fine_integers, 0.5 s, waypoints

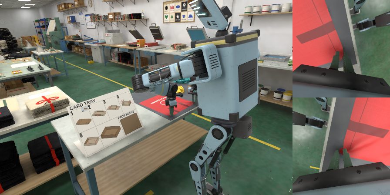R 285 -144 823, 1 0 -100, 87 49 1, 13. L 283 150 822, -1 -1 -100, -86 50 0, 13. Base. Camera -513 1046 1474, 71 -58 -40, -65 -76 -5
28493,-14412,82269,15823,27046,18,1322,28255,15039,82206,15603,-27154,54,1344,0,0,0

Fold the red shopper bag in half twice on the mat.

26999,-15571,82122,15825,27065,31,1622,26773,16142,82111,15602,-27150,69,1344,0,11,0
